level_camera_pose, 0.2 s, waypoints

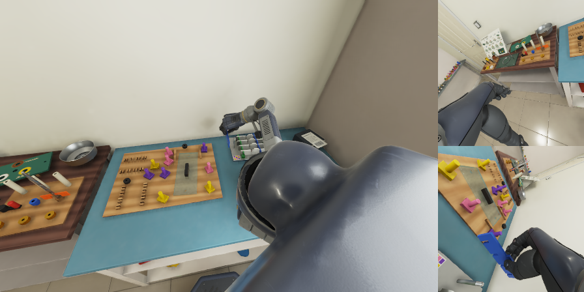R 41 516 638, -17 87 47, -98 -10 -18, 0, tips 15 38 124, 23 54 125, 6 53 125, -10 43 55, -22 42 51. L -497 318 -194, 0 100 0, 79 0 -62, 96, tips 15 12 123, 21 -106 124, 4 -106 125, -13 -107 122, -28 -104 102. Base. Head -52 44. Camera 662, 0 70 72, 100 0 0
R510629410483587547402490482000t500500500i500500500m500500500r500500500l500500500 L376580202500600500579500438096t500500500i500500500m500500500r500500500l500500500 B500500500 E500500

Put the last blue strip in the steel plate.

R524629412483587547402491482000t501516494i498492497m499492496r500499500l501500501
